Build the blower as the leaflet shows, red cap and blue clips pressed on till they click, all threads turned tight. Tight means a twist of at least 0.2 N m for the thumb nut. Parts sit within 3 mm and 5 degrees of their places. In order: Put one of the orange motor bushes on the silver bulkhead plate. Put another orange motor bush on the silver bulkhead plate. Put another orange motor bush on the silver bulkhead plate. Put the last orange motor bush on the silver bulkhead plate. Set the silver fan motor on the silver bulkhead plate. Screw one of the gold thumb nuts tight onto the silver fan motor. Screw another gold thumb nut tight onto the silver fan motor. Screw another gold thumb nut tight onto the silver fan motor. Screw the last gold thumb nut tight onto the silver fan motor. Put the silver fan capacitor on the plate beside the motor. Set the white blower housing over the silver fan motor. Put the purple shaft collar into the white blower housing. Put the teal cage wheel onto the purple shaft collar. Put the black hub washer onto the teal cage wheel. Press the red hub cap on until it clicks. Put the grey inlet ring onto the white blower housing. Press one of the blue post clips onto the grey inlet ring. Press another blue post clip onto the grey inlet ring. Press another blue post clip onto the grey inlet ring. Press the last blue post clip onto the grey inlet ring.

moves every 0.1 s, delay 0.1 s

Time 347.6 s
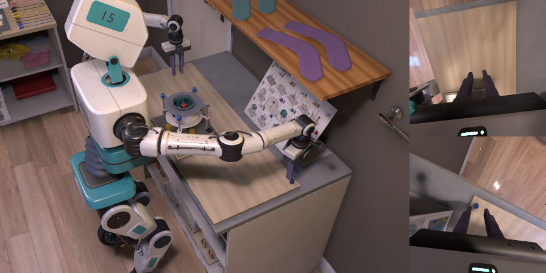C543 R587818532499600500430499428038e521744500 L466799680500600500588500547029e392729689

hold
R500500501
hold
hold
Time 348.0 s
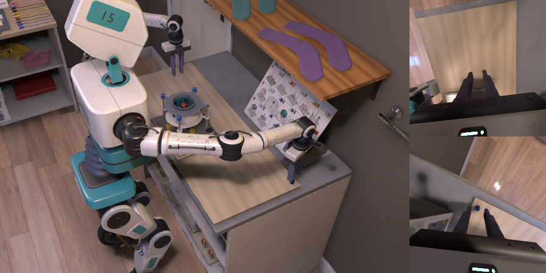C543 R588819532500600500431500428038e521745501 L466799680500600500588500547029e392729689

R500511501
R500521502
R500521501
R500514500
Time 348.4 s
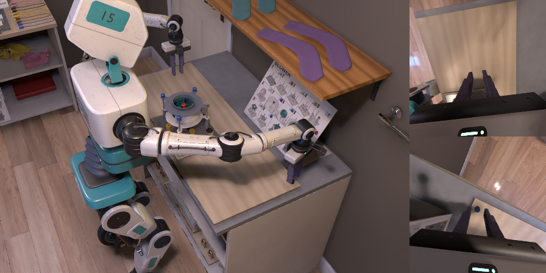C543 R588825533499600500430500428038e521748502 L466799680500600500588500547029e392729689

R500508500
R500504501
hold
hold
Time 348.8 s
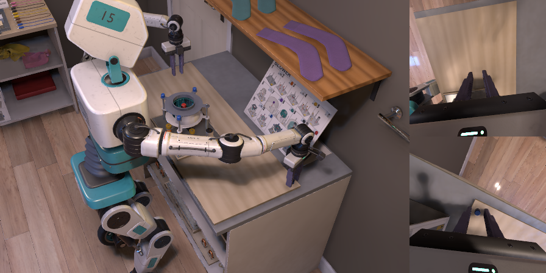C543 R588828533500600500430500428038e521749502 L466799680500600500588500547029e392729689

hold
R500500500500500500462
hold
hold
hold
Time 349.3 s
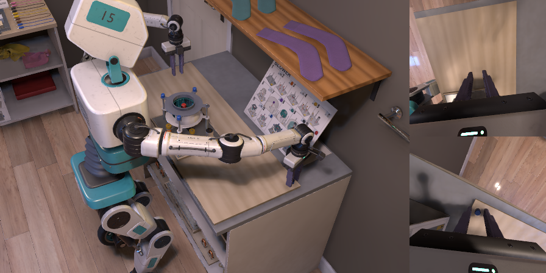C543 R588828533500600500430500428017e521749502 L466799680500600500588500547029e392729689

hold
hold
R499495501
R498486502
R491480508
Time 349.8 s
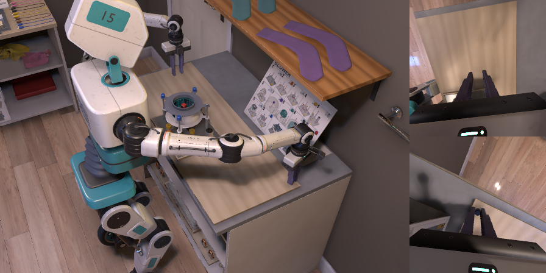C543 R588827533500600500430500428017e521749502 L466799680500600500588500547029e392729689

R481478517
R472478525
R466480530
R463482533
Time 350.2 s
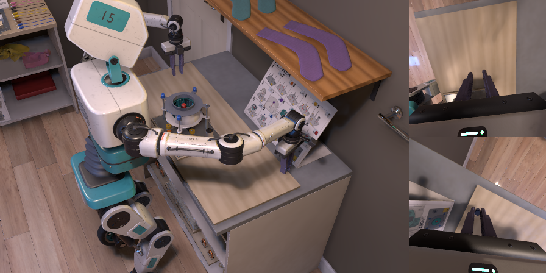C543 R577816543501600500430500428017e520742494 L466799680500600500588500547029e392729689

R462483534500500501500e499485499
R463482534e500487504
R463482535e500490507
R463483535
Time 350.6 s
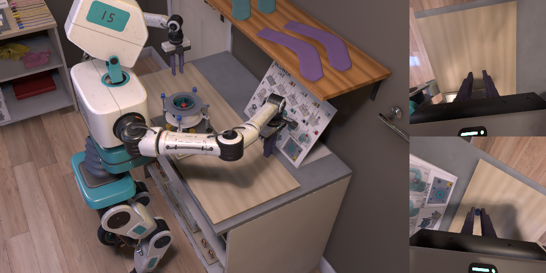C543 R561808558501600500430500428017e520736495 L466799680500600500588500547029e392729689

R463483534
R462482534
R462482535
R463482534
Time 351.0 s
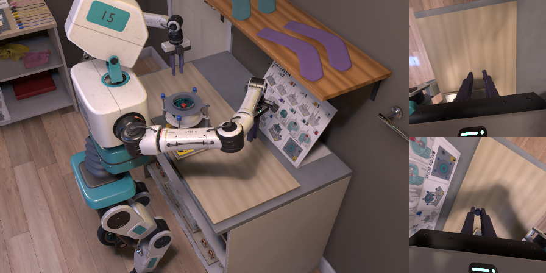C543 R544801573500600500430500428017e520732502 L466799679500600500588500547029e392729689

R464483534
R463482534
R463482534e496487530
R463482534e494486530
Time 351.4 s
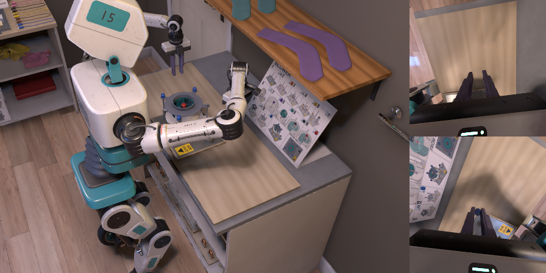C543 R528793588500600500430500428017e519728514 L466799679500600500588500547029e392729689

R463482534e492486531
R463483534
R463485535
R466490532
